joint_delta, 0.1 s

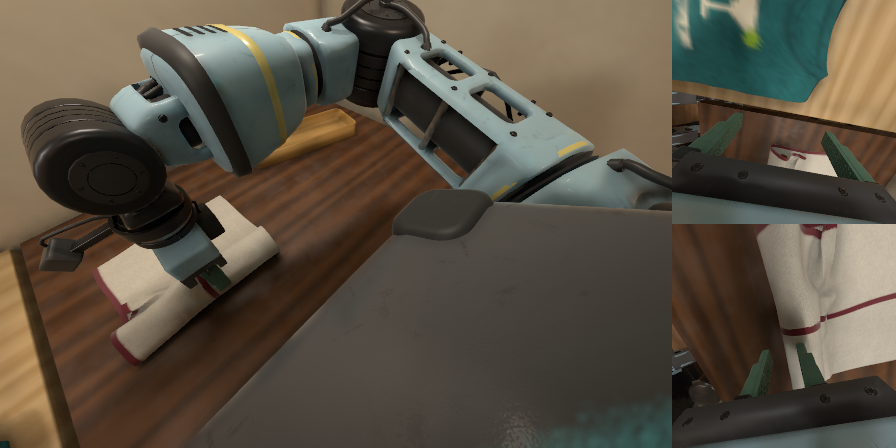R joints 134 20 -93 110 100 -87 0, 427 -31 900, 0 0 -100, 100 -1 0, 35. L joints 133 57 -81 120 104 -102 -25, 432 255 966, 1 0 -100, 100 0 1, 110. Torso joints 326. Base. Camera 191 -54 1218, 42 -43 -80, -72 -69 0

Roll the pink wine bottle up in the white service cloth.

R500500501500501500499500 L500497499496500497500500 B500500500
